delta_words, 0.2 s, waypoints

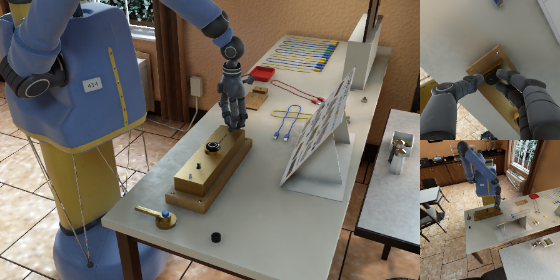R 63 706 1269, 0 100 0, 43 0 -90, 25, tips 0 -25 177, 15 22 178, -15 23 178. Base. Camera 816, -1 52 85, 100 1 0

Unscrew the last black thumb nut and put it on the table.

R right 1 near 1 cw 26 open 8t500496500i500505500m500504500 B500500500
